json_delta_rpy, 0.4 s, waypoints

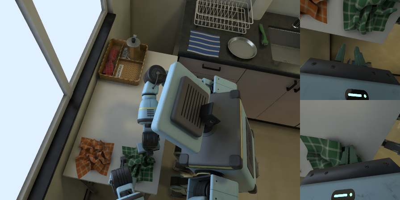R 364 71 13, 0 0 -100, -90 -43 0, 2. L 440 274 108, 0 -1 -100, -100 1 0, 27. Base. Camera 368 420 1183, 3 -50 -87, -98 -19 7

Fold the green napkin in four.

{"right": {"position": {"x": 0.2, "y": -11.9, "z": 10.1}, "rotation": {"roll": -0.1, "pitch": 0.0, "yaw": -0.5}, "grip": 0.03}, "left": {"position": {"x": 0.3, "y": 0.1, "z": -0.2}}, "base": {"forward": 0.0, "left": -0.1, "turn_left": 0.0}}
